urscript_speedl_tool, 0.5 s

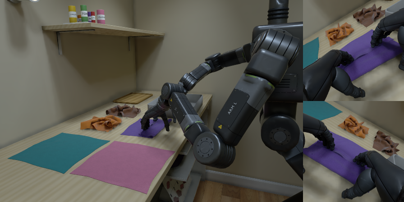R 60 360 1070, -8 97 -25, -95 0 32, 88, tips 15 -5 124, 21 99 125, 4 98 125, -13 99 122, -28 99 105. L 19 360 965, 12 97 22, 88 0 -48, 88, tips 15 5 124, 21 -99 125, 4 -98 125, -13 -99 122, -28 -99 105. Base. Camera 1191, 0 24 97, 100 2 0

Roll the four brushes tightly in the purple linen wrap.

speedl(in_tool([-0.007, 0.024, 0.011, 0.00, 0.00, 0.00]), a=5) # right
rq_move(21) # right
set_thumb([0.000, 0.000, 0.000]) # right
set_index([0.000, 0.000, 0.000]) # right
set_middle([0.000, 0.000, 0.000]) # right
set_ring([0.000, 0.000, 0.000]) # right
set_little([0.000, 0.000, 0.000]) # right
speedl(in_tool([-0.005, -0.027, 0.011, 0.00, 0.00, 0.00]), a=5) # left
rq_move(21) # left
set_thumb([0.000, 0.000, 0.000]) # left
set_index([0.000, 0.000, 0.000]) # left
set_middle([0.000, 0.000, 0.000]) # left
set_ring([0.000, 0.000, 0.000]) # left
set_little([0.000, 0.000, 0.000]) # left
set_base([0.000, 0.000, 0.000])
